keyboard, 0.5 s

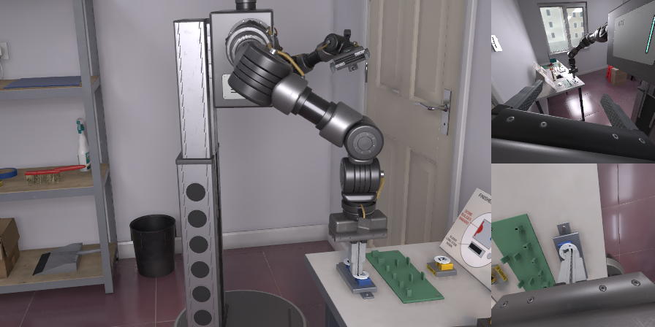R 221 546 1033, 0 100 0, -99 0 -15, 1. L 355 210 1888, -18 7 -98, -91 36 19, 110. Base. Camera 588, -1 29 96, 100 3 0

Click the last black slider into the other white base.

R> d1 z39
